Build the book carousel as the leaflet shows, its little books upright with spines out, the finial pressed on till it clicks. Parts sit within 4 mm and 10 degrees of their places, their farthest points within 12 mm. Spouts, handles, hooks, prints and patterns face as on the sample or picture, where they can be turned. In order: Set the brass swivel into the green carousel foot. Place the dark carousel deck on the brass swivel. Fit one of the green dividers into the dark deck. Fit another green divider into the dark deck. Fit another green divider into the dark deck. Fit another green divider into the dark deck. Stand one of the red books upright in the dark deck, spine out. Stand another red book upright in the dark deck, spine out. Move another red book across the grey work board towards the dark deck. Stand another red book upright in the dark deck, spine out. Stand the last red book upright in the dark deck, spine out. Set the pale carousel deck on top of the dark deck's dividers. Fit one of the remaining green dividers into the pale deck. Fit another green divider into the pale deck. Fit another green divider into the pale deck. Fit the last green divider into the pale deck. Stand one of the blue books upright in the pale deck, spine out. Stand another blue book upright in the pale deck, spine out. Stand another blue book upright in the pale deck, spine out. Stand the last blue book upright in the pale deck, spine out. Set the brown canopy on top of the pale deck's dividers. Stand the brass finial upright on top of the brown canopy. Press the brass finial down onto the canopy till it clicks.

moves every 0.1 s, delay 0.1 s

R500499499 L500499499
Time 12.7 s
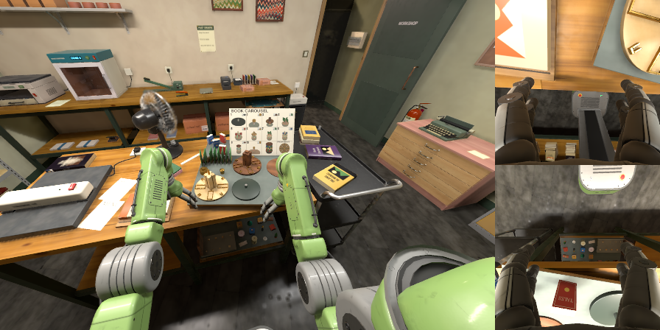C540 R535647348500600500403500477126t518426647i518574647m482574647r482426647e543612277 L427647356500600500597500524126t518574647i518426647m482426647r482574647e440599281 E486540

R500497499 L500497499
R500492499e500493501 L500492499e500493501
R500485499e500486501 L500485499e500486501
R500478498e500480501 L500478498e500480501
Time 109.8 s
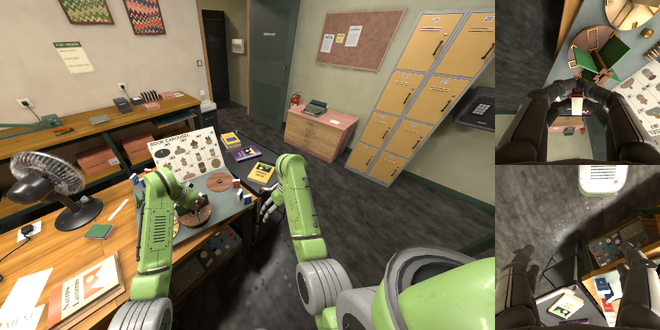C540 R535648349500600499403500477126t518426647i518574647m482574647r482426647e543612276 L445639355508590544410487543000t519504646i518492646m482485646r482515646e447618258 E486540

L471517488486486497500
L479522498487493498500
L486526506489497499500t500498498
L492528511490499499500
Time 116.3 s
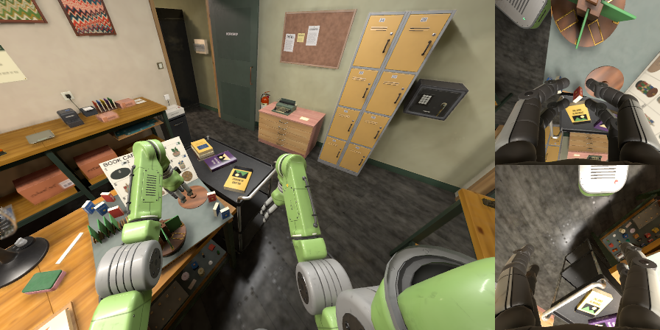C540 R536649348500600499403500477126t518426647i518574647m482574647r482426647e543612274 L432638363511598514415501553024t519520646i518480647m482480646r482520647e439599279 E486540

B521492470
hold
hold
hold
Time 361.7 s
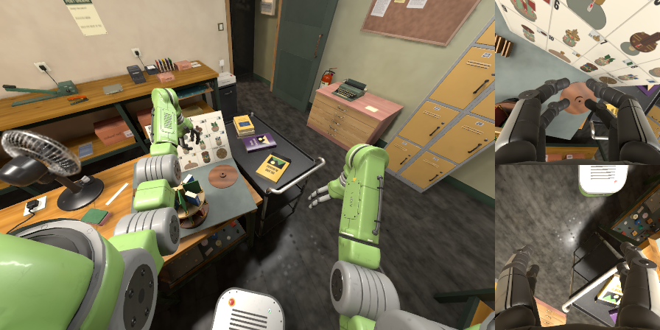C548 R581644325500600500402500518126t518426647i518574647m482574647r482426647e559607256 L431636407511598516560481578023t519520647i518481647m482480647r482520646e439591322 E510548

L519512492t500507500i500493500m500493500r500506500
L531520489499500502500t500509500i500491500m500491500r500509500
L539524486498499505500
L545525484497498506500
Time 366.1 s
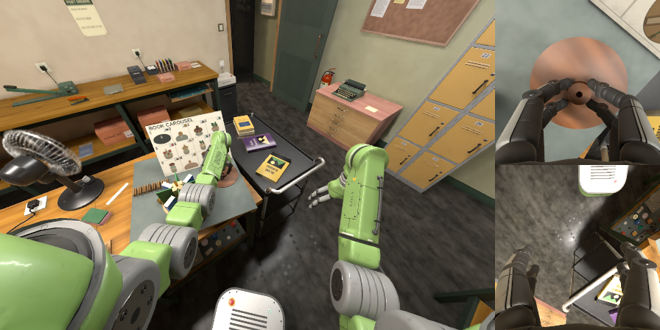C548 R581644326500600500402500518126t518426647i518574647m482574647r482426647e559607256 L467681396492599506559500581021t519521647i518484647m482477646r482522646e462614315 E510548

Lt500482493i500522489m500523491r500477490
L500494499t500486494i500523489m500517493r500480491
L500483499t500493498i500517493m500509497r500487496
L503469500
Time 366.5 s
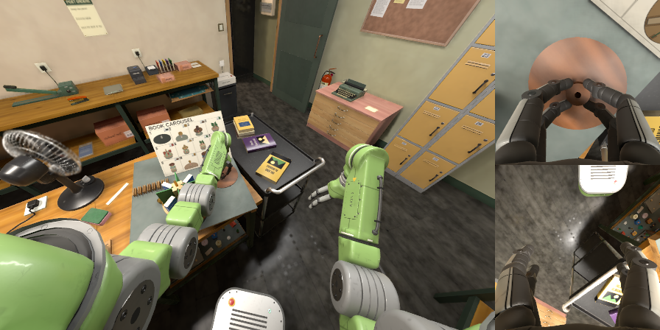C548 R581644326500600500402500518126t518426647i518574647m482574647r482426647e559607256 L467680395492599506559500581014t519515645i518485646m482484645r482517645e462613314 E510548

L506457500
L509449502t499491496i500518492m500511496r500484493
L512446503t499489495i500520491m500513495r500482492
L513446504t499487495i500522490m500515494r500479491
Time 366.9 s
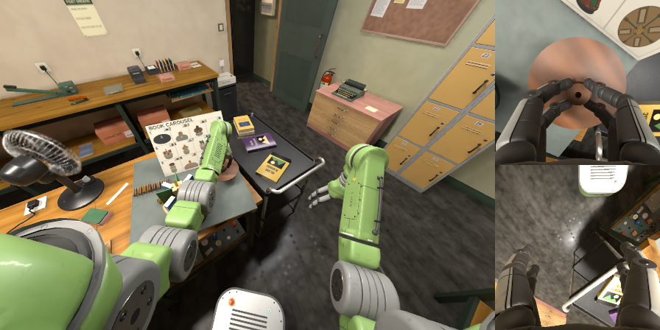C548 R581644326500600500402500518126t518426647i518574647m482574647r482426647e559607256 L469662397492599507559499581014t519516645i518486646m482484645r482518646e464606316 E510548

L514445504t500488495
L513446504r500480492
L512445504
L512445504
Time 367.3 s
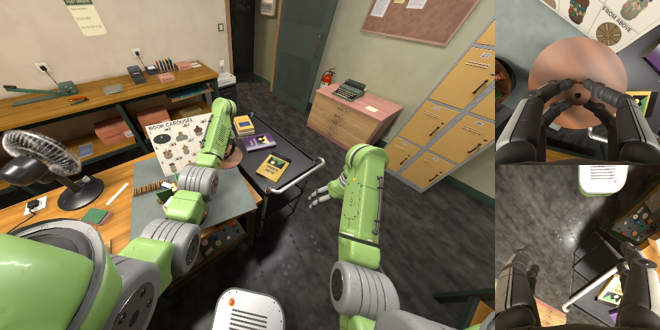C548 R581644326500600500402500518126t518426647i518574647m482574647r482426647e559607256 L475639399492599507559499581013t519515645i518486646m482484645r482517645e467592320 E510548

L511445503
L511446502
L511446502
L510449501500501501500
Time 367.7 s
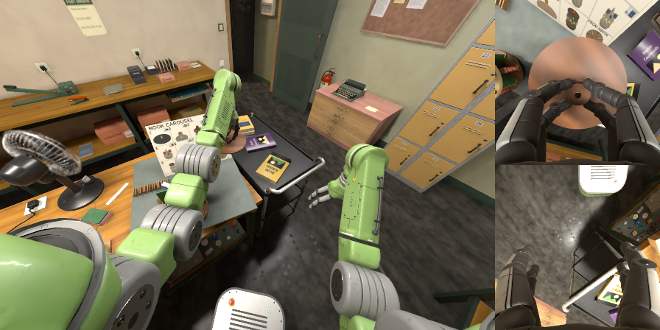C548 R581644326500600500402500518126t518426647i518574647m482574647r482426647e559607256 L480616401492599507559499581013t519515645i518486646m482484645r482517645e470574324 E510548

L509454501
L508463500
L505472500t499491497i500520491m500516493
L502483499e502489505
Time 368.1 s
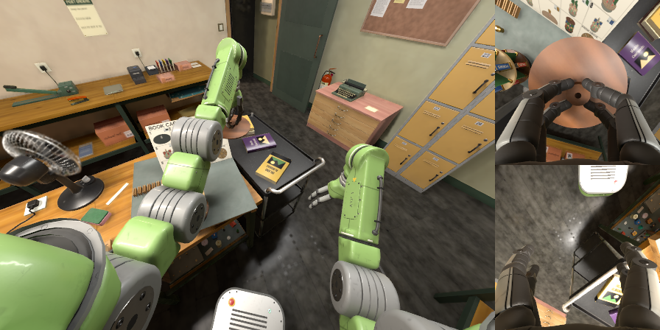C548 R581644326500600500402500518126t518426647i518574647m482574647r482426647e559607256 L484600402491599507559500580010t519513645i518487645m482484645r482517646e472561326 E510548

hold
hold
hold
hold
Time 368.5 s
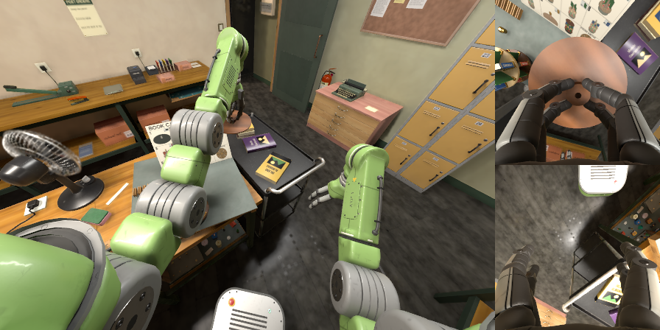C548 R581644326500600500402500518126t518426647i518574647m482574647r482426647e559607256 L484596402491599507559500580010t519514645i518487645m482484645r482518646e473558326 E510548

L500499497
L500499496
hold
hold
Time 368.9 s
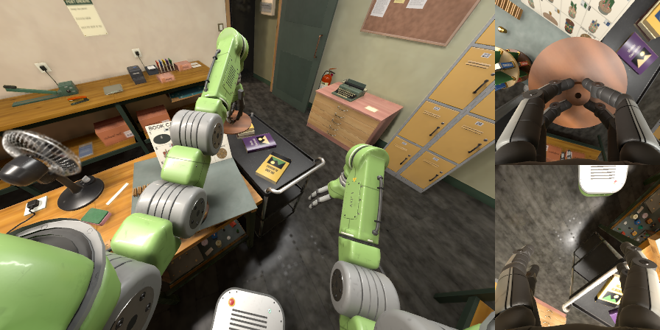C548 R581644326500600500402500518126t518426647i518574647m482574647r482426647e559607256 L484596402491599507559500580010t519514645i518487645m482484645r482518646e473559326 E510548

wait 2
B496504500
B488510500
B478518500
L493497493500500499500i501519491m501517492r501480491 B469525500
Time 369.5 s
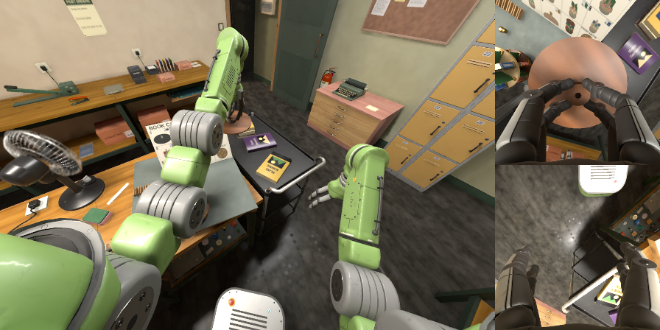C549 R580644325499600499402499518126t518426647i518574647m482574647r482426647e557607254 L484596401490599506559501581010t519514645i518487645m482484645r482518646e471559324 E510548

B462531500
B456536500
B452540500
B450542500
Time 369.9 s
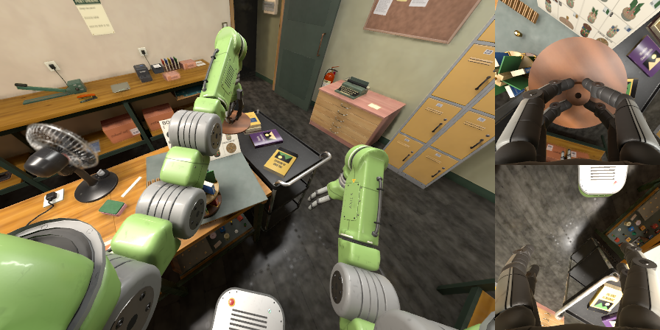C548 R580644325500600500402500518126t518426647i518574647m482574647r482426647e555607253 L484596401491599506559500581010t519514645i518487645m482484644r482518646e469558324 E510548

B449542499
B449542499
Lt499492496i501519491m501517492r501479490 B451541500
Li501519491m501517492r501479490 B454538500
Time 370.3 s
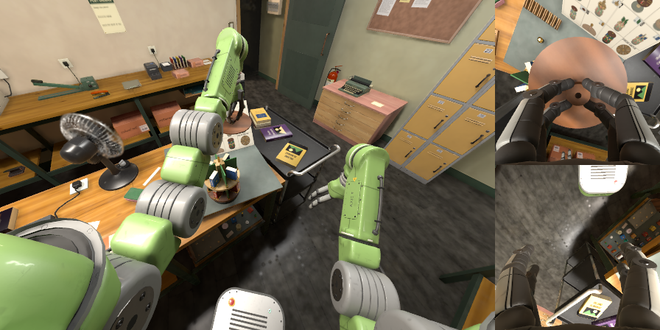C548 R581644326500600500402500518126t518426647i518574647m482574647r482426647e556607254 L484596402491599506559500580010t519514645i518487645m482484644r482518646e470558324 E510548

Li501519492m501517493r501479491 B459533500
Li501519491m501517492r501479491 B466528500
Li501519491m501517492r501479491 B474521500
Li501519491m501517492r501479491 B482514500
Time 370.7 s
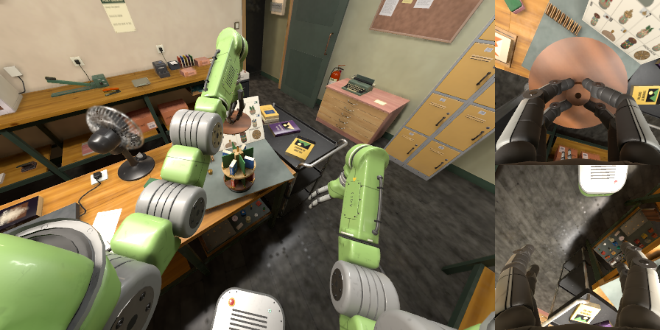C548 R581643326500600500402500518126t518426647i518574647m482574647r482426647e560607257 L485596402492599507559500580010t519514645i518487645m482484644r482518645e473559327 E510548

Li501519491m501517492r501479491 B491507500
Lt498492497i501519491m501517492r501479491
Li502519491m502517492r502479491
Li502519491m502517492r502479491
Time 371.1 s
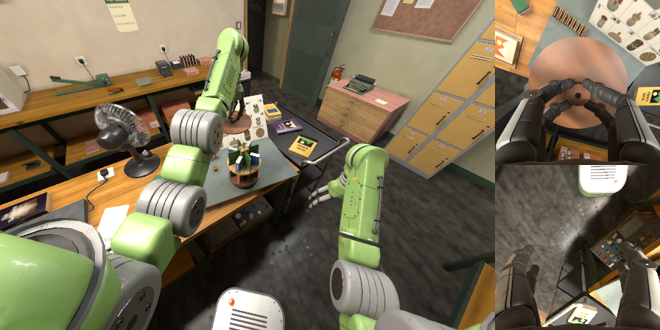C548 R581644326500600500402500518126t518426647i518574647m482574647r482426647e560607258 L485596402492599506559500580010t519514645i518487645m482484644r482518645e474559328 E510548

Li502519491m502517492r502479491
Li502519491m502517492r502479491
Li502519492m502517492r502479491
Li502519492m502517492r502479491
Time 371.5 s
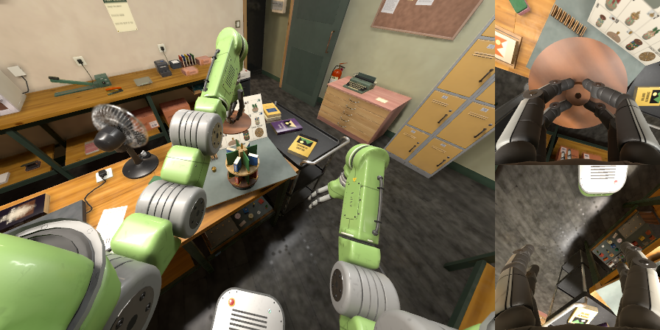C548 R580644325500600500402500518126t518426647i518574647m482574647r482426647e558607256 L484596402491599506559500581011t519514645i518488645m482484644r482518645e472558326 E510548

Li502518492m502517492r502479491
Li502518491m502517492r502479491
Li502519491m502517492r502479491
L502500496501500500500i502519491m502517492r502479491
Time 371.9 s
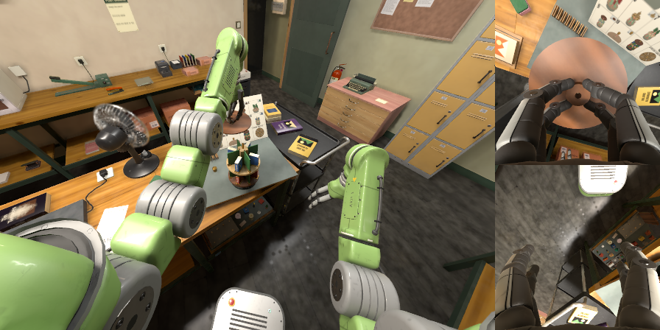C548 R581644326500600500402500518126t518426647i518574647m482574647r482426647e559607256 L484596402491599506559500580010t519514645i518488646m482484644r482518645e472558326 E510548

L508503489506500499500i502518491m502517492r502479491
L515509481509500498500i502518491m502517492r502479491
L520515475508500498500t499492497i502518492m502517492r502479491
L522519474504500498500i502518492m502517492r502479491
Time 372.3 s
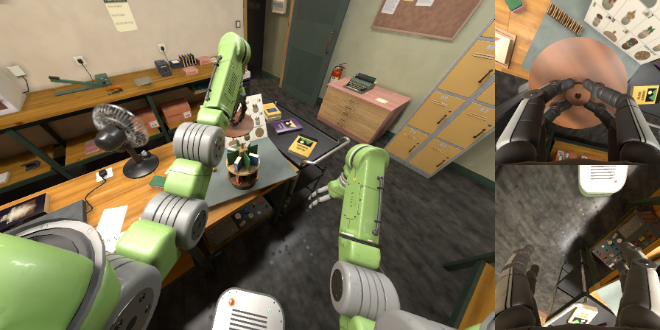C548 R581644325500600500402500518126t518426647i518574647m482574647r482426647e559607256 L489599397493599515559492580010t519514645i518488645m482484644r482518645e474571318 E510548

L518520479497500500500i502518492m502517492r502479491e507510489
L512519487491500502500i502518492m502517492r502479491
L505517494491500503500i502518492m502517492r502479491
L501517498494500502500i502518492m502517492r502479491
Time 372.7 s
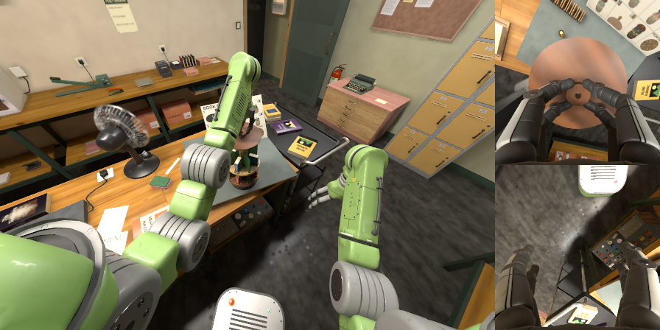C548 R581645326500600500402500518126t518426647i518574647m482574647r482426647e559608257 L496608391492599510559497580011t519514645i518488646m482484644r482518645e477574317 E510548

L499511499497500500500i502518492m502517492r502479491
L499506497i502518492m502518492r502479491
Li502518492m502518492r502479491
L499499497i502518492m502518492r502479491
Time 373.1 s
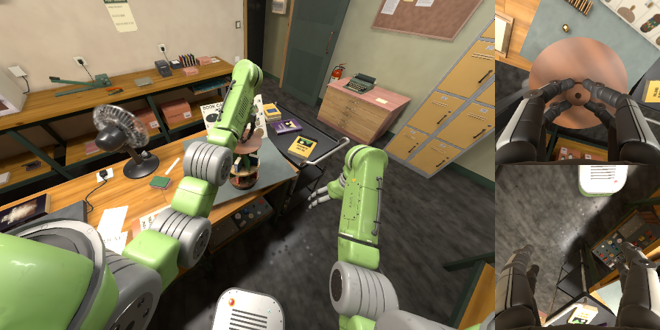C548 R581645325500600500402500518126t518426647i518574647m482574647r482426647e559608256 L496613390491599506559501580011t519514645i518488646m482484644r482518645e477575316 E510548

Li502518492m502518492r502479491
Li502518492m502518492r502479491
Li502518492m502518492r502479491
Li502518491m502518491r502479490
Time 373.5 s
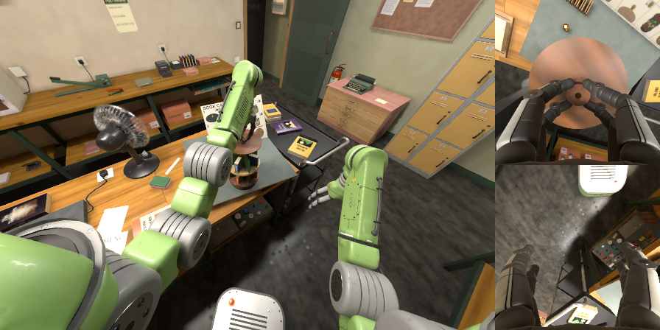C548 R581645326500600500402500518126t518426647i518574647m482574647r482426647e559608256 L496613390492599506559500580011t519514645i518488646m482484644r482518645e477575317 E510548

Li502518491m502518491r502479490
Li502518491m502518491r502479490
Li502518492m502517492r502479491
Li502518492m502517492r502479491
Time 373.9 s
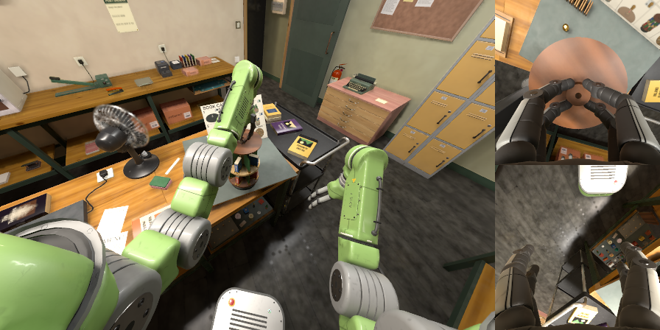C548 R581645326500600500402500518126t518426647i518574647m482574647r482426647e559608256 L496613390492599506559500580010t519514645i518488645m482484644r482518645e477575317 E510548

L499501498i502518492m502517492r502479491
L498503497500500498500i502518492m502517492r502479491
L497504496499500497500i502518492m502518492r502479491
L497503497i502518492m502518492r502479491
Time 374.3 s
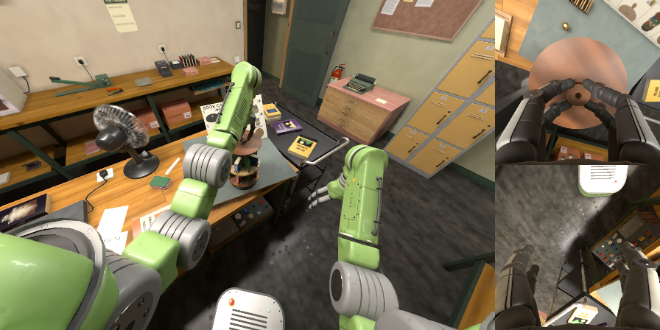C548 R581645326500600500402500518126t518426647i518574647m482574647r482426647e558608256 L495614389494600505559500580011t519514645i518488646m482484644r482518645e476577316 E510548

L498504498i502518492m502518492r502479491
L499504498i502518492m502518492r502479491
L500504498i502518492m502518492r502479491
L500503499i502518492m502518492r502479491
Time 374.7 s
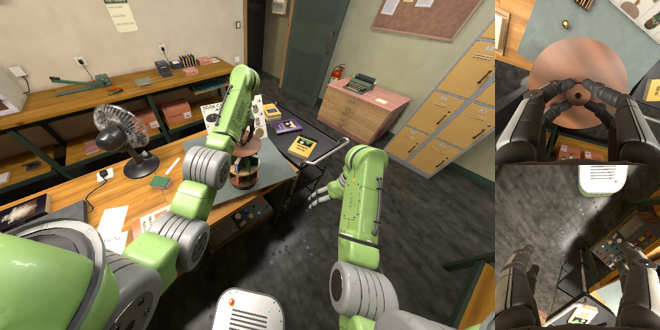C548 R581645326500600500402500518126t518426647i518574647m482574647r482426647e559608256 L495616389494600505559500580011t519514645i518488646m482484644r482518645e476578316 E510548

L499504499i502518492m502518492r502479491
L499504498i502518492m502518492r502479491
L499505498i502518492m502518492r502479491
L499504498i502518491m502518491r502479490
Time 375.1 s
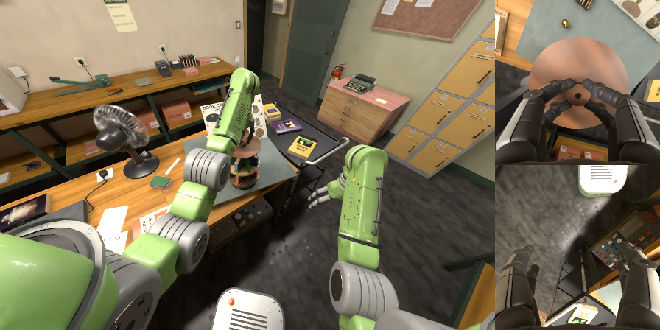C548 R581645326500600500402500518126t518426647i518574647m482574647r482426647e559608256 L495618389494600505559500580011t519514645i518488646m482484644r482518645e476580316 E510548

L499504498i502518491m502518491r502479490
L499504498i502518492m502518492r502479491
L499504499i502518492m502518492r502479491
L499505499t499492497i502518492m502518492r502479491
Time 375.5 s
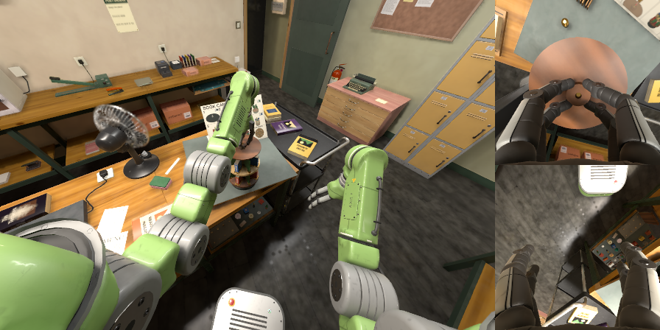C548 R581645326500600500402500518126t518426647i518574647m482574647r482426647e559608256 L495621389494600505559500580011t519514645i518488645m482485644r482518645e476582316 E510548

L499505498i502518492m502518492r502479491
L499504498i502518492m502518492r502479491
L500504498i502518492m502518492r502479491
L500504498i502518492m502518492r502479491
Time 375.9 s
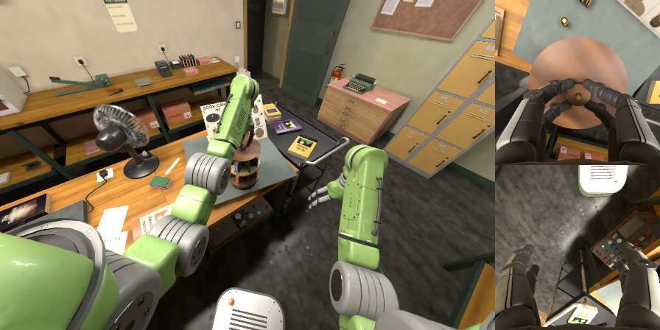C548 R581645326500600500402500518126t518426647i518574647m482574647r482426647e559608256 L495623389494600505559500580011t519514645i518488646m482485644r482518645e476584316 E510548

L499503498i502518492m502518492r502479491
L499503498i502518492m502518492r502479491
L499503499i502518492m502518492r502478491
Li502518492m502518492r502478491
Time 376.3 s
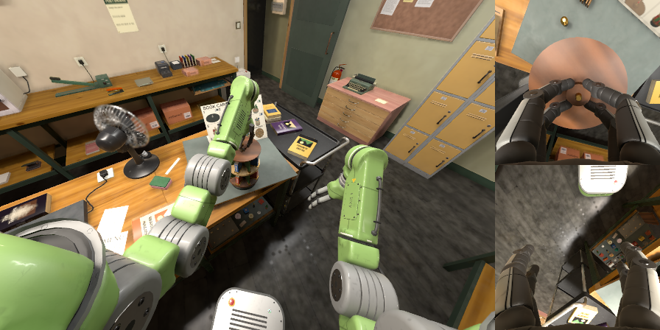C548 R581645326500600500402500518126t518426647i518574647m482574647r482426647e559608257 L495623390494600505559499581011t519514645i518488645m482485644r482518645e476584317 E510548

Li502518492m502518491r502478490
R499497499 L499499499i502518492m502518491r502478490
Li502518492m502518491r502478490
Li502518492m502518491r502478490
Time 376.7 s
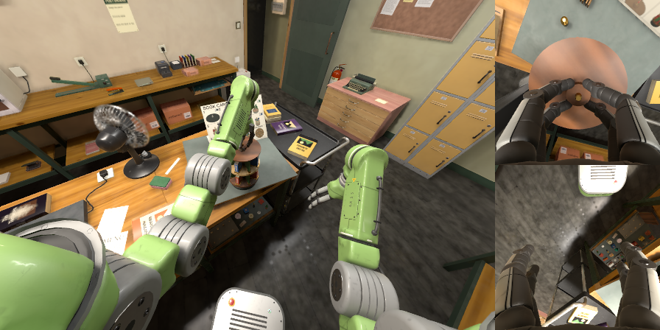C548 R581644326500600500402500518126t518426647i518574647m482574647r482426647e559608256 L495623390494600505559500581011t519514645i518488645m482484644r482518645e476584316 E510548

Li502518492m502518491r502479490
Li502518492m502518491r502479490
L499500498t499494498i502514494m501515494r502482493
Lt500498499i501506498m501506498r501493498
Lt500501500i500499500m500499500r500500501
Lt500501500i500499500r500501500
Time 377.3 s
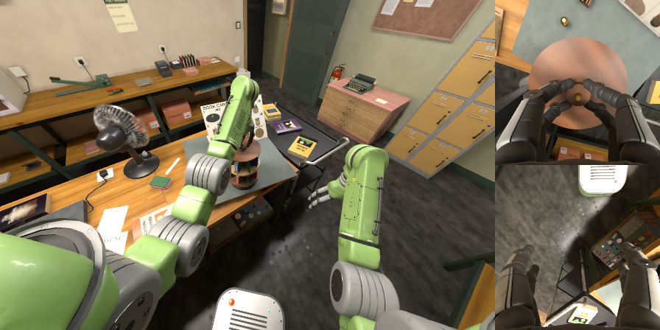C548 R581644326500600500402500518126t518426647i518574647m482574647r482426647e559608256 L495623390494600505559500580012t519515645i518487646m482484644r482519645e476584316 E510548

Lt500502500i500498500m500498500r500501500
Lt500503500i500498500m500498500r500502500
Lt499507500i500494500m500494500r500505500
Lt499511501i500487501m500489502r500510501
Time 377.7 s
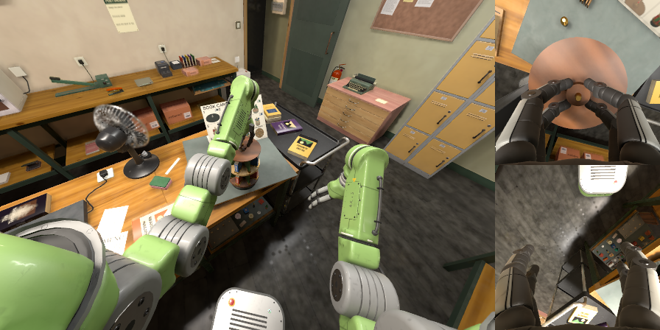C548 R581644326500600500402500518126t518426647i518574647m482574647r482426647e559608256 L495623390494600505559500580018t519519645i518484646m482481644r482520645e476584316 E510548

Lt499508501i500485500m500487502r500511501
Lt500504501i500491500m500491502r500511501
Li500498500r500509501
L499496499r500507501
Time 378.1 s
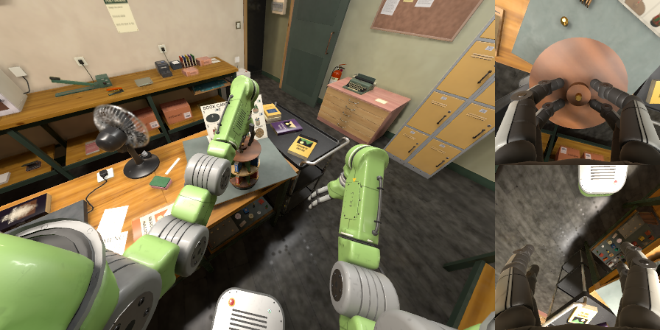C548 R581644326500600500402500518126t518426647i518574647m482574647r482426647e559608256 L495623390494600505559500580038t518526646i518472646m482471646r482531646e476584316 E510548

L499491498m500497501
L499488498m500500501r500498500
L499488498m500503500r500494500
L499492498m500504500r500492500
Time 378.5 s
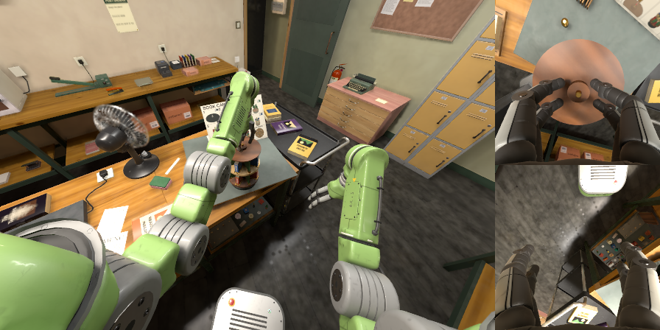C548 R581644325500600500402500518126t518426647i518574647m482574647r482426647e559608256 L495620389494600505559500580037t518526647i518473646m482470647r482532647e476581316 E510548

hold
hold
hold
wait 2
L499500499
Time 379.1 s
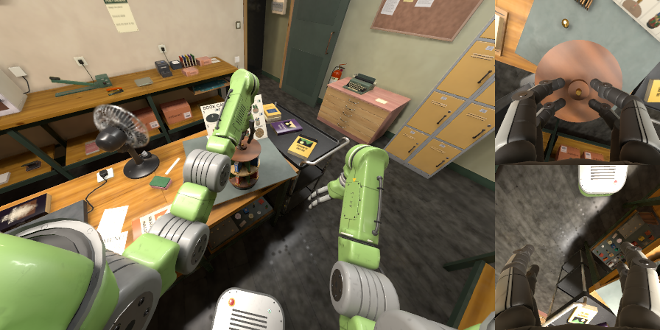C548 R581644325500600500402500518126t518426647i518574647m482574647r482426647e559608256 L495619389494600505559500580037t518526647i518473646m482473647r482527647e476581316 E510548

L499501499
L499501499
hold
hold
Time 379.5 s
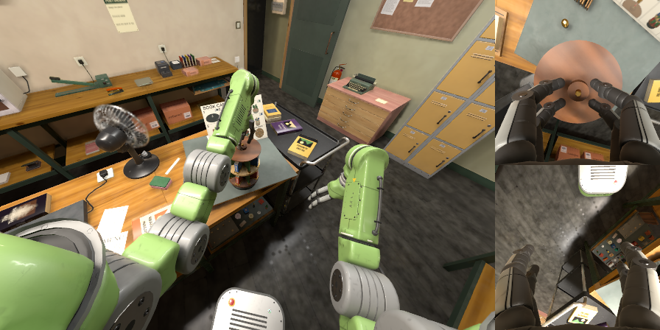C548 R581644325500600500402500518126t518426647i518574647m482574647r482426647e559608256 L495619390494600505559500580037t518526647i518473646m482473647r482526647e476581317 E510548

L498498499m500501500
L491494502t500495500i500504500m500505500r500495500
L482490507500501500500
L470490512501506500500i500504500m500504500
L461492515501512500500t500497499i500504499m500505499r500496499
